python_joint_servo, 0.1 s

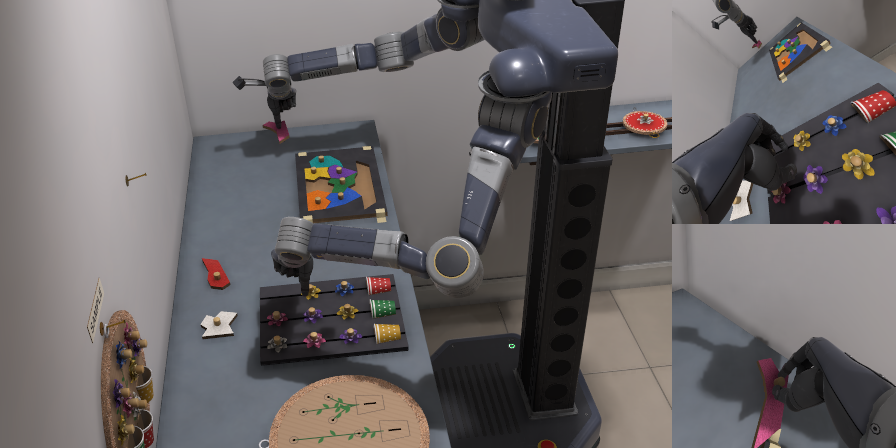R joints 55 60 -74 54 19 -84 93, 530 -542 859, 1 0 -100, -2 -100 0, 4, tips 15 32 124, 16 57 126, 7 44 65, -10 42 57, -22 41 52. L joints 50 54 -81 74 87 -71 -67, 493 167 860, 0 0 -100, -12 99 0, 13, tips 15 -27 124, 15 -67 125, 6 -44 74, -10 -40 66, -21 -39 60. Torso joints 624. Base. Camera 457 1503 1992, -3 -80 -59, -99 8 -6
right.servo_j([0.953, 1.040, -1.297, 0.948, 0.338, -1.460, 1.619])
right.gripper.move(0.004)
right.move_thumb(0.015, 0.032, 0.124)
right.move_index(0.016, 0.057, 0.126)
right.move_middle(0.007, 0.044, 0.065)
right.move_ring(-0.010, 0.042, 0.057)
right.move_little(-0.022, 0.041, 0.052)
left.servo_j([0.876, 0.951, -1.418, 1.295, 1.526, -1.245, -1.177])
left.gripper.move(0.013)
left.move_thumb(0.015, -0.027, 0.124)
left.move_index(0.015, -0.067, 0.125)
left.move_middle(0.006, -0.044, 0.074)
left.move_ring(-0.010, -0.040, 0.066)
left.move_little(-0.021, -0.039, 0.060)
torso.move(0.624)
base.move(0.000, 0.000, 0.000)

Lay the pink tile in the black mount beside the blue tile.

right.servo_j([1.015, 0.994, -1.313, 1.083, 0.314, -1.580, 1.702])
right.gripper.move(0.000)
right.move_thumb(0.016, 0.040, 0.122)
right.move_index(0.018, 0.049, 0.123)
right.move_ring(-0.011, 0.043, 0.057)
right.move_little(-0.021, 0.041, 0.052)
left.servo_j([0.873, 0.951, -1.417, 1.290, 1.526, -1.244, -1.180])
left.gripper.move(0.012)
left.move_thumb(0.015, -0.028, 0.124)
left.move_index(0.015, -0.067, 0.126)
